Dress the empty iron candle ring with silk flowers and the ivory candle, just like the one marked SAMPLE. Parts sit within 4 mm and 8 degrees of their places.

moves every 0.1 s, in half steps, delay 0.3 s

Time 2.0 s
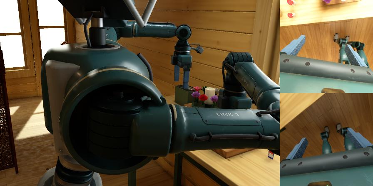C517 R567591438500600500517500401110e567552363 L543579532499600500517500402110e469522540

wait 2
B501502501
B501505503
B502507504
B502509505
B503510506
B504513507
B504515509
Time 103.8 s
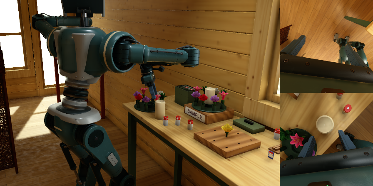C517 R521618611530595495484500401065e557554560 L412579717500600499575500434110e349522677

hold
hold
hold
R516518497500500500509
R534536494
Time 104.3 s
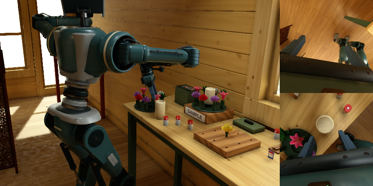C517 R521618611530595495484500401065e557554560 L412579717500600499575500434110e349522677

R543548491
R540554491
R529550493
R516542497
R507524499
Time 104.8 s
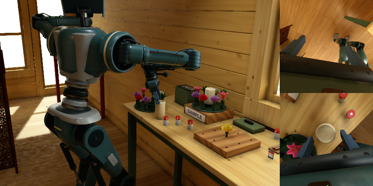C517 R528626610530595495484500401074e558556555 L412579717500600499575500434110e349522677

R503508500
hold
hold
R500498500500500500495
hold
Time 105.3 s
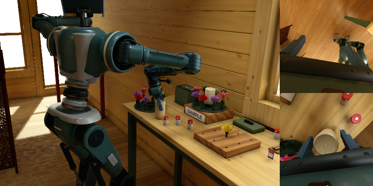C517 R531633609530595495484500401074e557560553 L412579717500600499575500434110e349522677

R500500500500500500495
R500500500500500500495
R500500500500500500495
R500500500500500500495
R500500500500500500495
R500500500500500500495
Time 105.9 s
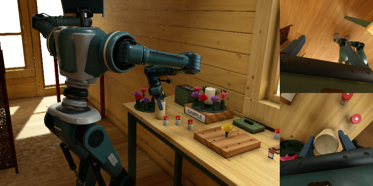C517 R531633609530595495484500401064e557560553 L412579717500600499575500434110e349522677

R500500500500500500495
hold
R500498500
R500480500500500500495
R499456501
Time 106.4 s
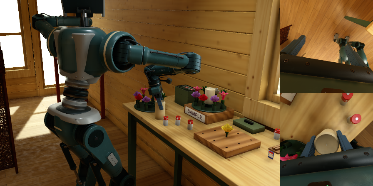C517 R531633609530595495484500401056e557560553 L412579717500600499575500434110e349522677

R497432508
R493416519500498500500
R489408536500494500500e498450534
R485412553500490500500e496450546
R482422570500488500500e489464563
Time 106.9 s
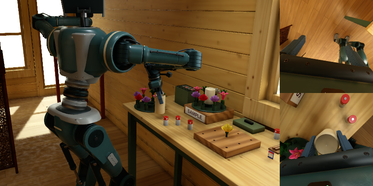C517 R531622610530595495484500401056e558556552 L412579717500600499575500434110e349522677

R478438584500488500500e481474575 Le500498500
R476456593501486499500e474476582
R473472599501484499500
R473496599500484500500
R474518598500484500500
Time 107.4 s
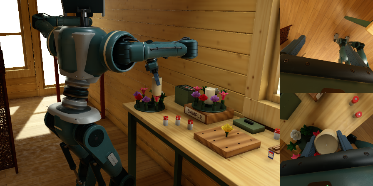C517 R526602628531595498494500400056e556545566 L412579717500600500575500434110e349522677

R478546581501486499500
R485568559501490499500
R492582534
R498582515501496501500
R501568504
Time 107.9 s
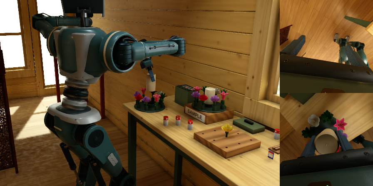C517 R519606652531595502508499400056e545545588 L412579717500600499575500434110e349522677

R500546500
R499522499
hold
hold
hold
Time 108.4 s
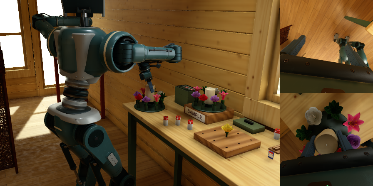C517 R518623656530595503510500401056e542555592 L412579717500600499575500434110e349522677

hold
R501508499
R503518497
R502524496
R500524497
R500522500
R500520500
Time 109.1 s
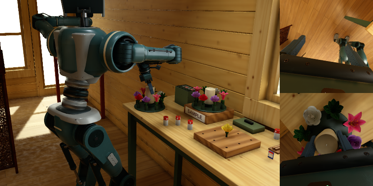C517 R518626655530595503510500401056e542557592 L412579717500600499575500434110e349522677

R500512500
hold
R500502500
hold
hold
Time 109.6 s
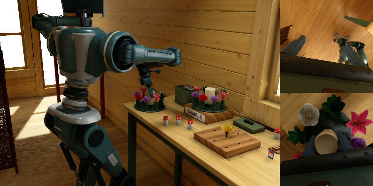C517 R518631655530595503510500400056e541559592 L412579717500600499575500434110e349522677

hold
hold
R500504500500500500511
hold
hold
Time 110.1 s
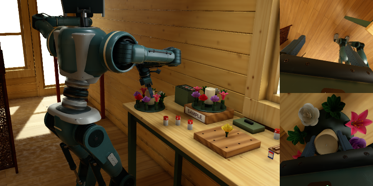C517 R518631655530595503510500400056e541559592 L412579717500600499575500434110e349522677

hold
R500492500
R500472500
R500452500
R500438500
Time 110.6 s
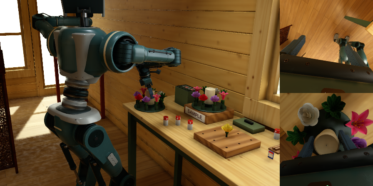C517 R518632655530595503510500400067e541560592 L412579717500600499575500434110e349522677

R495430497
R479424492
R462428481
R446440473
R441452469
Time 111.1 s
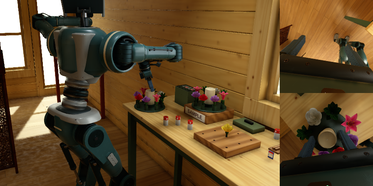C517 R518618655530595503510500401067e543553591 L412579717500600499575500434110e349522677

R451464474
R464476481
R482488492
hold
hold
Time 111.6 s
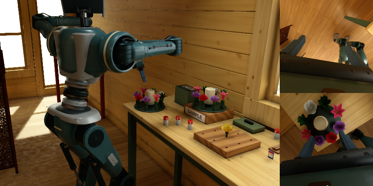C517 R505603648531595503510500401067e542545593 L412579717500600499575500434110e349522677

hold
hold
R500500500
hold
hold
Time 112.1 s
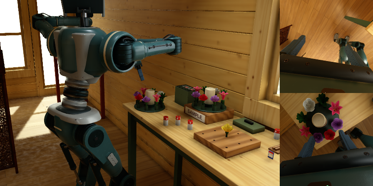C517 R503601647531595503510500401067e541545593 L412579717500600499575500434110e349522677

hold
hold
hold
hold
hold
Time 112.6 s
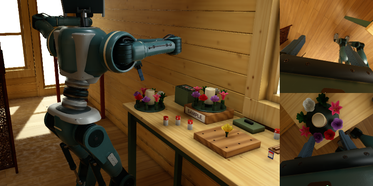C517 R503601647531595503510500401067e541545593 L412579717500600499575500434110e349522677

done
